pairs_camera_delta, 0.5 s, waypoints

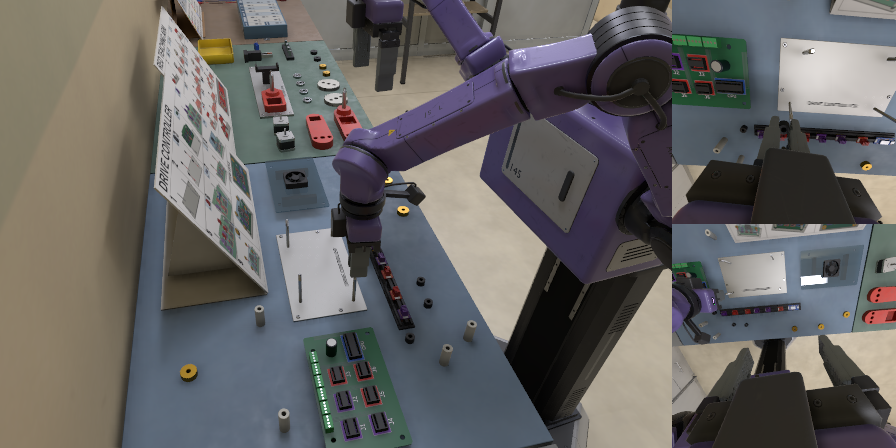R 61 -260 843, -3 77 64, -32 -61 72, 94. L 37 70 840, -2 77 64, -10 -64 76, 15. Base. Camera 696, 3 -77 -64

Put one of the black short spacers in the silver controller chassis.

R: position x=+0 y=+1 z=-1 | L: position x=-2 y=+4 z=+19 rotation rx=+0.3 ry=-5.2 rz=-4.1 grip=-15 | base forward=+0 left=+0 turn_left=+0.0
